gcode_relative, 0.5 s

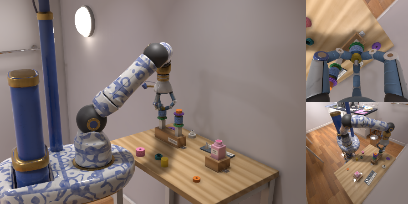R 471 290 148, 0 0 -100, 86 51 0, 24, tips 0 -22 132, 17 9 132, -17 8 132. Base. Camera -187 -1230 725, 35 88 -31, 93 -37 0

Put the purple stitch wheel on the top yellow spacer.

G91 G1 X14.7 Y12.6 Z51.2 A3.5 B-4.3 C-2.3 S54.1
M100 (thumb) 0.0 -12.0 4.8
M100 (index) 13.4 7.9 4.4
M100 (middle) -13.6 8.6 4.2
